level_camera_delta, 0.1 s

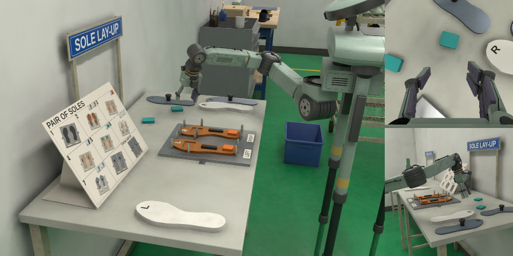R -22 623 1748, -18 94 30, 88 2 47, 76. Base. Camera 712, 1 40 92, 100 -1 0

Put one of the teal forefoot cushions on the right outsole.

R478511536504518500500 B500500500
